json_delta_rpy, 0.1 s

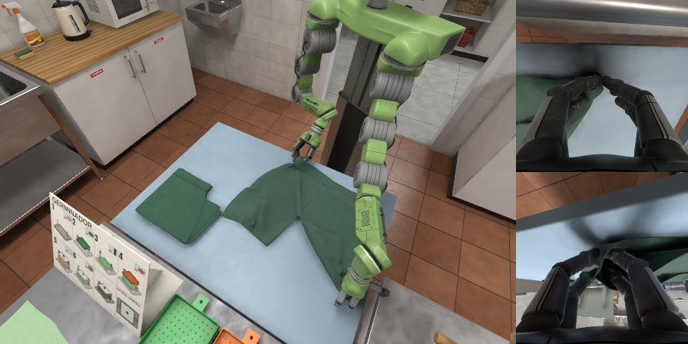R 299 46 852, 65 18 -74, -27 96 0, 0, tips 18 -8 148, 18 6 148, -18 6 148, -18 -9 148. L 511 614 847, 10 10 -99, 86 48 14, 0, tips 18 5 144, 18 -10 144, -18 -29 147, -18 30 147. Base. Camera 881 665 1764, -32 -55 -77, -87 50 1

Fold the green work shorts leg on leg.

{"left": {"position": {"x": 0.3, "y": 3.6, "z": 0.0}, "rotation": {"roll": -0.2, "pitch": 0.4, "yaw": 0.0}}}
